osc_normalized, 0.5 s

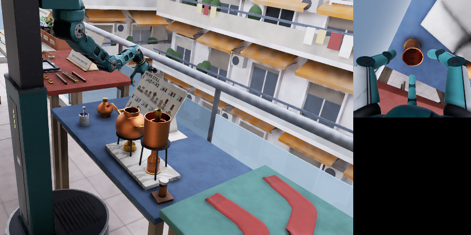R 632 244 135, 0 0 -100, -100 -5 0, 79, tips 0 -48 153, 41 24 152, -41 24 152. Base. Camera -466 -1399 822, 60 69 -41, 78 -62 11

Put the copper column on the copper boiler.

[-0.017, 0.009, -0.211, 0.000, 0.000, 0.000, 0.04, 0.000, 0.031, -0.006, -0.034, -0.020, -0.006, 0.034, -0.020, -0.006, 0.000, 0.000, 0.000]
